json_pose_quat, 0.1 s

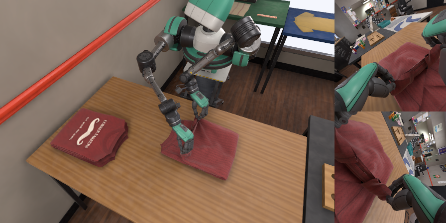R 643 90 897, 40 0 -91, -3 100 -1, 0, tips 15 43 123, 21 58 126, 4 58 126, -12 52 122, -28 54 109. L 427 88 901, 20 1 -98, -17 -99 -4, 0, tips 19 -44 123, 22 -59 127, 4 -56 126, -12 -49 122, -28 -51 109. Base. Camera 1147 272 1746, -60 -30 -74, -43 90 -3
{"right": {"position": [0.643, 0.090, 0.897], "rotation": [0.206, -0.017, 0.978, -0.003], "gripper": 0.000, "thumb": [0.015, 0.043, 0.123], "index": [0.021, 0.058, 0.126], "middle": [0.004, 0.058, 0.126], "ring": [-0.012, 0.052, 0.122], "little": [-0.028, 0.054, 0.109]}, "left": {"position": [0.427, 0.088, 0.901], "rotation": [0.013, -0.991, 0.085, -0.098], "gripper": 0.000, "thumb": [0.019, -0.044, 0.123], "index": [0.022, -0.059, 0.127], "middle": [0.004, -0.056, 0.126], "ring": [-0.012, -0.049, 0.122], "little": [-0.028, -0.051, 0.109]}, "base": [0.000, 0.000, 0.000]}

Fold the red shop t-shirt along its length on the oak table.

{"right": {"position": [0.644, 0.077, 0.884], "thumb": [0.017, 0.054, 0.118], "index": [0.021, 0.048, 0.123], "middle": [0.004, 0.053, 0.123]}, "left": {"position": [0.427, 0.075, 0.887], "rotation": [0.011, -0.992, 0.085, -0.097], "thumb": [0.017, -0.056, 0.119], "index": [0.020, -0.046, 0.122], "middle": [0.004, -0.051, 0.123]}}
